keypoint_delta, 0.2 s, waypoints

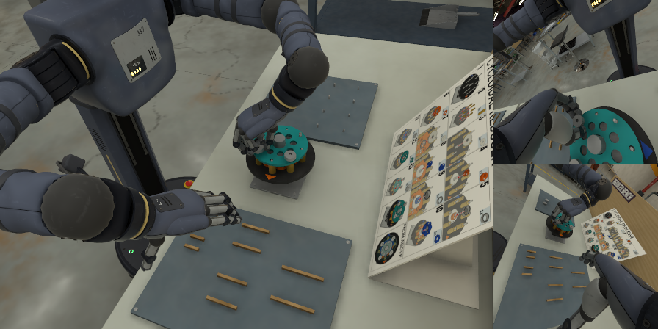R -142 515 329, 0 100 0, 78 0 63, 96, tips 15 -26 115, 21 119 115, 4 121 117, -12 121 113, -28 117 92. L -32 592 602, 1 100 1, 100 -1 9, 20, tips 17 -29 125, 23 -64 125, 7 -64 125, -9 -41 57, -22 -40 52. Base. Camera 707, -7 73 68, 100 9 0

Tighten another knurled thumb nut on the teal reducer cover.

R501500501t500500500m500500500l500500500 L500500500500501514498501486t499501500i500498500m500497500r500500500l500500500 B500500500
